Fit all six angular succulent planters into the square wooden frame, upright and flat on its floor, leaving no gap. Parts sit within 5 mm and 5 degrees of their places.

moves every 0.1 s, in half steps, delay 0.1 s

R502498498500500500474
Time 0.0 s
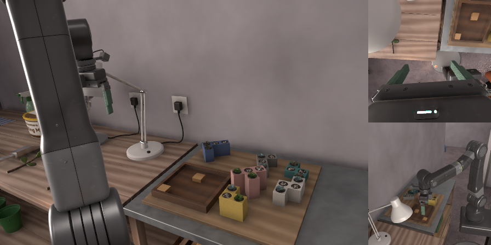C520 R424563463500600500591500459110e441476377

R514502499
R533506498
R561514499500502500500
R588520498500504500500
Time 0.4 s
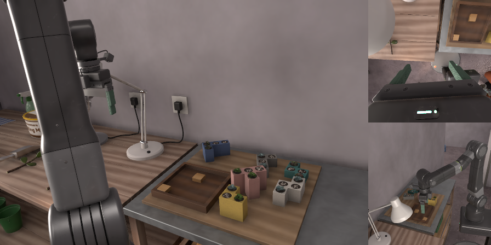C520 R429564463500600500591500459089e442476377

R604524499500504500500
R608524500500504500500
R610526498
R610526498500504498500
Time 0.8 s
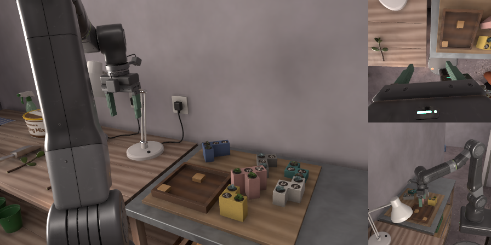C520 R451569463499600500590500456084e446476377

R610524498
R610524500500504498500
R610526500
R610526500500504500500
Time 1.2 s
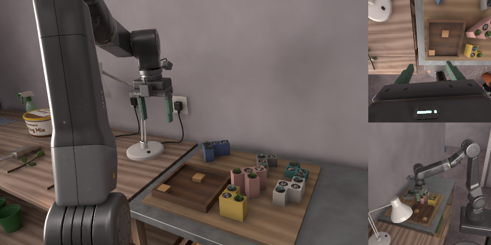C520 R477576464500600500589500453084e453478384

R608526498
R608524498500504498500
R608524500500504498500
R608526500500504498500
